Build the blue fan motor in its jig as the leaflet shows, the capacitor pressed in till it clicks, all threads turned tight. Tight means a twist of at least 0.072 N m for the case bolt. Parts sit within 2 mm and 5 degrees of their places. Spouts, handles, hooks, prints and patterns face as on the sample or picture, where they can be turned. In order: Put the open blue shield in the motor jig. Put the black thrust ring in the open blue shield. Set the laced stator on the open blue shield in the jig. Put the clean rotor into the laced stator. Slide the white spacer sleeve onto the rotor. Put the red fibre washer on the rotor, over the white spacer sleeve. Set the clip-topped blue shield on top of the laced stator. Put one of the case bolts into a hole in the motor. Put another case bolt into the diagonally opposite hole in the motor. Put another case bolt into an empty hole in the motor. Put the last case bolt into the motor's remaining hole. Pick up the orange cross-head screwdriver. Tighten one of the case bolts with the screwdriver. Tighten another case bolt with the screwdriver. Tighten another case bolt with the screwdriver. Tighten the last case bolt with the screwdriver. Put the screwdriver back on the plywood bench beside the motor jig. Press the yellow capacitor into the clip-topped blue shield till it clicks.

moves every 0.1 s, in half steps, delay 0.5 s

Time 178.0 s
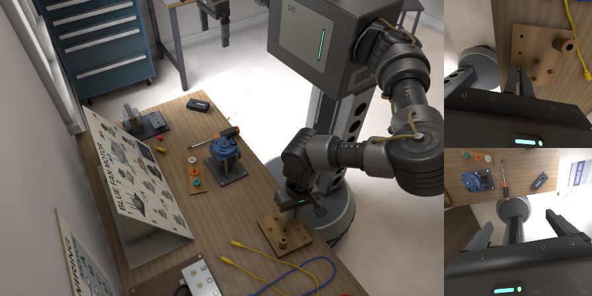C547 R489633489500600500446500584110e485542553 L543716381500600500405500470008e585616349

R455548500500540500500 L500390500499514498500
R453548501498540501500 L499388503501516497500e518418517
R453548501498540501500 L494394509502516499500e513410525
R453548501500538500500 L476414534500516500500
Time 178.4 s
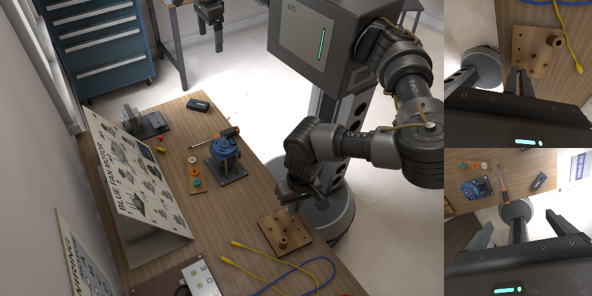C547 R483639489500600500461500592110e477547551 L543703381499600500404499473008e588608349

R453550501501538502500 L458438562499518498500
R452550502501540502500e460546492 L444468580499518498500
R452550502500540500500e457552499 L436488590502516499500
R453550501500540500500 L436500594502514499500
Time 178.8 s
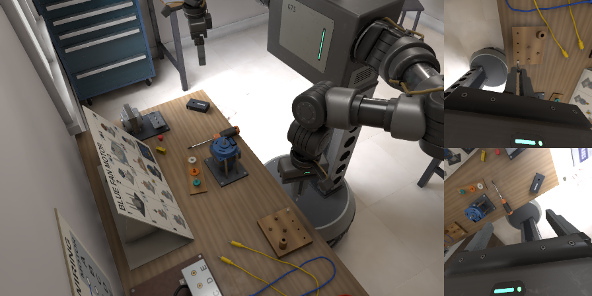C547 R474649489500600500489500599110e469554548 L542680381500600500401500484008e593592352

R458550500498540501500 L436500594500514500500e396482553
R467550500498538501500e466548495 L439500590501516502500e405484559
R474548500500534500500e465556496 L439500590501516502500
R484540501501526502500e473544495 L438500593500516500500
